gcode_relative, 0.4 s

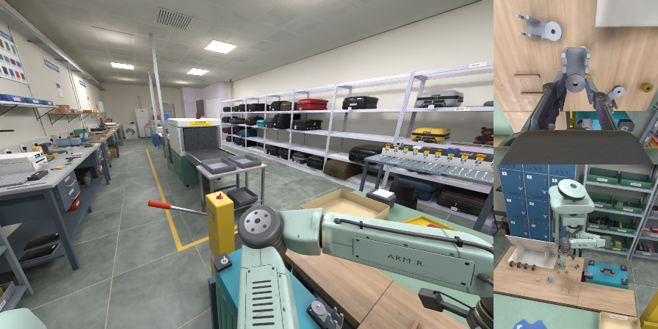R 565 -138 104, 0 -1 -100, -93 35 0, 33. Base. Head 37 17. Camera 230 56 535, 76 58 -29, 61 -80 0

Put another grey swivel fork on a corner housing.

G91 G1 X8.7 Y97.8 Z0.3 A0.3 B-0.3 C0.5 S22.3
